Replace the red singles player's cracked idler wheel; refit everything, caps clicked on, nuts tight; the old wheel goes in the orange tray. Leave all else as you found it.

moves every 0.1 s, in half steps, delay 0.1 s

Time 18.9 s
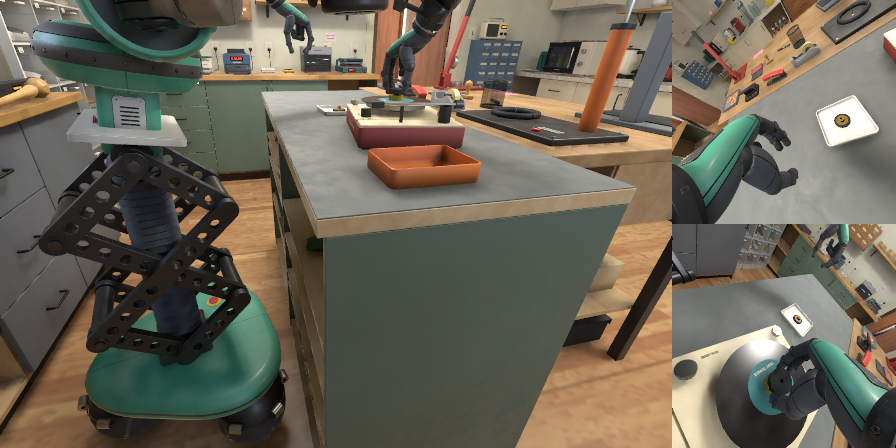C528 R538522477501600500438501578032t516522624i524570625m505569626r490542556l478542551e506478389 L469502563500600500412500453035t515478624i524428625m506428625r490460566l479461560e369484566

R499500496499434503500e495496588
R499500496498474501500
R501500494
hold
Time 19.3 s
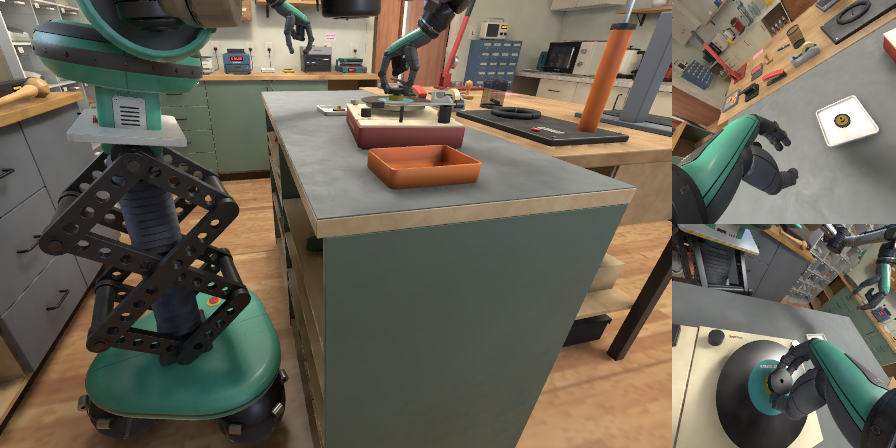C528 R537522477501600501412500548032t515521624i524569625m505568626r490542556l478542551e505479406 L469502563500600500412500453035t515478624i524428625m506428625r490460566l479461560e369484566

Rt500520495i498488497m501488496
R502500496498506501500t500507499i499496499m500496499
R502500496498510501500t500499500i500501500m499500500
R502500496498518501500i500501500m499501500
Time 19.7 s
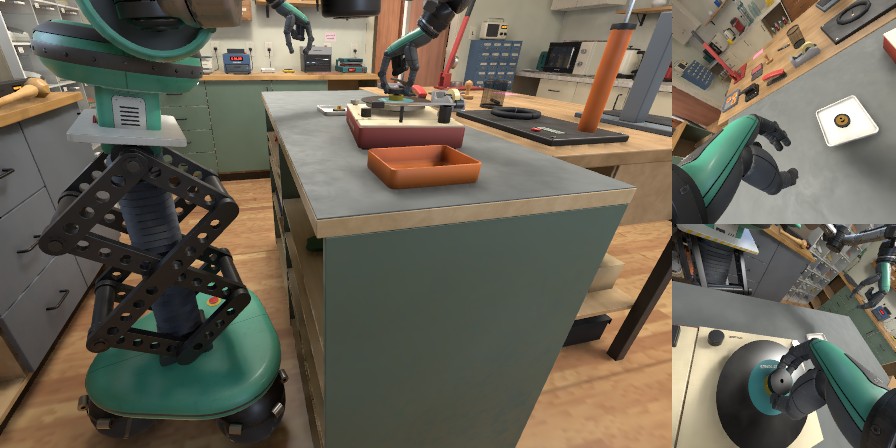C528 R537522476501600500413500550035t514520624i524571625m505570626r490542556l478542551e505479406 L469502563500600500412500453035t515478624i524428625m506428625r490460566l479461560e369484566

R502500496498532501500t501498500i500501500m500501500
R503502498498560501500t501498500i500502500m500501500
R503502498500590500500t500495500i500505500m500505499r500499501l500499501e501496398
R502502496501606502500t500494500i500508500m501509499r500497503
